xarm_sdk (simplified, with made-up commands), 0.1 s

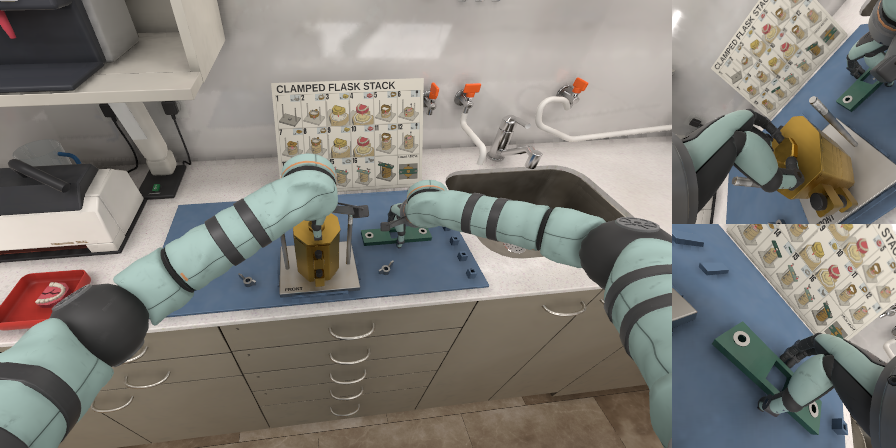R 604 -281 20, -1 0 -100, 100 -10 -1, 55, tips 13 5 105, 18 73 105, 3 73 105. L 540 -75 141, 0 0 -100, -100 8 0, 14, tips 15 -21 91, 15 -57 92, 5 -38 53. Camera 99 -19 582, 70 -15 -69, -20 -98 1
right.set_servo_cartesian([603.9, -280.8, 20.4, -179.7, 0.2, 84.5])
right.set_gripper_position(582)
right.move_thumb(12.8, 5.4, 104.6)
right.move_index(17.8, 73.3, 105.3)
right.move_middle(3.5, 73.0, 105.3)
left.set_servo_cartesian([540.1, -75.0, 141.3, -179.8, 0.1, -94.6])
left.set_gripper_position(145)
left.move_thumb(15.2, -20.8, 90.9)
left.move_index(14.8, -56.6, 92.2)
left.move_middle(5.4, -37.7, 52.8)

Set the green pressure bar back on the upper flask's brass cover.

right.set_servo_cartesian([603.6, -280.8, 20.4, -179.7, 0.2, 84.5])
right.set_gripper_position(585)
right.move_thumb(12.9, 5.2, 104.6)
right.move_index(17.7, 73.5, 105.2)
right.move_middle(3.7, 73.3, 105.4)
left.set_servo_cartesian([539.7, -74.9, 141.0, -179.8, 0.1, -94.6])
left.set_gripper_position(0)
left.move_thumb(16.2, -35.9, 83.9)
left.move_index(17.5, -40.1, 83.2)
left.move_middle(5.4, -37.7, 52.7)
